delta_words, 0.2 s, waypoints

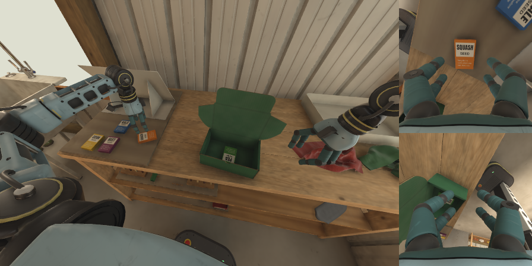R 322 353 234, -24 97 8, 18 12 -98, 40, tips 18 -28 131, 19 28 131, -19 28 131, -19 -28 131. L -273 431 446, 0 100 0, -36 0 93, 74, tips 19 45 131, 19 -45 131, -19 -45 131, -19 44 131. Base. Head 22 48. Camera 1397, 0 74 67, 100 0 0

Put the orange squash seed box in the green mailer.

R open 1t500500500i500500500m500500500r500500500 L right 4 down 52 near 1 cw 1 open 1t500499500i500500500m500500500r500500500 B500500500 E499500
